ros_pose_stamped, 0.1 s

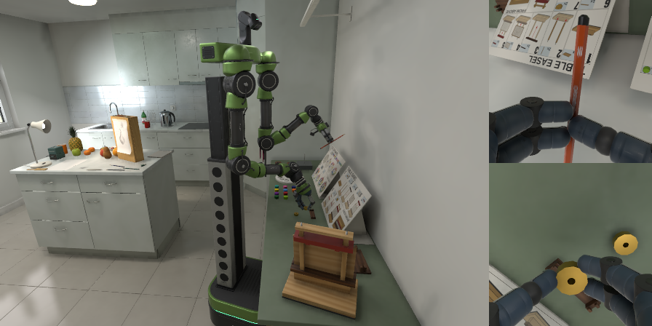R 371 8 879, 12 9 -99, -92 38 -8, 18, tips 0 -19 144, 12 15 146, -12 17 146. L 468 301 1193, 58 -43 -69, 10 88 -47, 0, tips 0 7 128, 12 -7 130, -12 -7 130. Base. Camera 584 -1399 1618, -36 88 -32, 93 37 -3
right_pose: {position: {x: 0.3712, y: 0.0082, z: 0.8788}, orientation: {x: -0.558, y: 0.827, z: 0.006, w: 0.076}}
right_gripper: {position: 0.0179}
right_thumb: {thumb_x: 0.0000, thumb_y: -0.0189, thumb_z: 0.1443}
right_index: {index_x: 0.0115, index_y: 0.0147, index_z: 0.1459}
right_middle: {middle_x: -0.0115, middle_y: 0.0174, middle_z: 0.1462}
left_pose: {position: {x: 0.4676, y: 0.3012, z: 1.1933}, orientation: {x: -0.028, y: 0.918, z: -0.246, w: 0.310}}
left_gripper: {position: 0.0000}
left_thumb: {thumb_x: 0.0000, thumb_y: 0.0072, thumb_z: 0.1276}
left_index: {index_x: 0.0115, index_y: -0.0067, index_z: 0.1299}
left_middle: {middle_x: -0.0115, middle_y: -0.0067, middle_z: 0.1299}
base: {forward: 0.0000, left: 0.0000, turn_left: 0.000}

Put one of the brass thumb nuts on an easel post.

right_pose: {position: {x: 0.3716, y: 0.0106, z: 0.8787}, orientation: {x: -0.558, y: 0.827, z: 0.005, w: 0.075}}
right_gripper: {position: 0.0032}
right_thumb: {thumb_x: 0.0000, thumb_y: -0.0108, thumb_z: 0.1414}
right_index: {index_x: 0.0115, index_y: 0.0075, index_z: 0.1435}
right_middle: {middle_x: -0.0115, middle_y: 0.0096, middle_z: 0.1439}
left_pose: {position: {x: 0.4682, y: 0.3044, z: 1.1922}, orientation: {x: -0.028, y: 0.918, z: -0.247, w: 0.310}}
left_thumb: {thumb_x: 0.0000, thumb_y: -0.0010, thumb_z: 0.1255}
left_index: {index_x: 0.0115, index_y: 0.0113, index_z: 0.1115}
left_middle: {middle_x: -0.0115, middle_y: 0.0112, middle_z: 0.1119}
base: {forward: -0.0044, left: -0.0181, turn_left: -0.017}
